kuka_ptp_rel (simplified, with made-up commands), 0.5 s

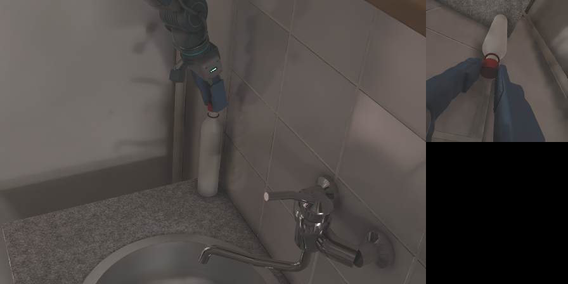R joints -20 48 83 -7 29 17, 720 234 268, 34 6 -94, -16 99 1, 26. Torso joints 318. Camera 198 -791 956, 38 73 -57, 91 -42 7

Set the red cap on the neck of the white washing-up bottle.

PTP_REL {A1 0.09, A2 1.01, A3 -0.03, A4 -0.14, A5 -0.97, A6 0.09}
GRIP(0.5)
